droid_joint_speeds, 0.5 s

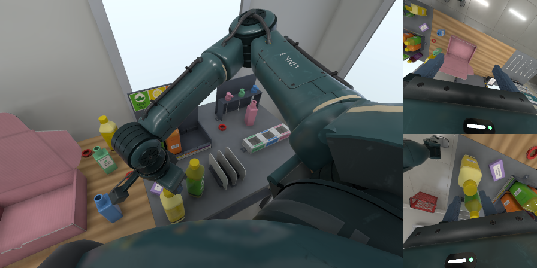R joints 101 26 -112 128 85 -82 169, 316 -109 211, 7 -20 -98, 93 37 -1, 44. L joints 168 33 -147 67 -38 115 -166, 381 338 664, 0 0 -100, 0 100 0, 110. Torso joints 497. Base. Head -36 46. Camera 94 -47 626, 56 -41 -72, -59 -81 0

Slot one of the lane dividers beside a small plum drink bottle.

[0.26, 0.86, -0.30, 0.31, -0.27, 0.07, -1.05, 0.60, 0.00, 0.00, 0.00, 0.00, 0.00, 0.00, 0.00, 0.00, 0.000, 0.000, 0.000, 0.000, 0.00, 0.00]
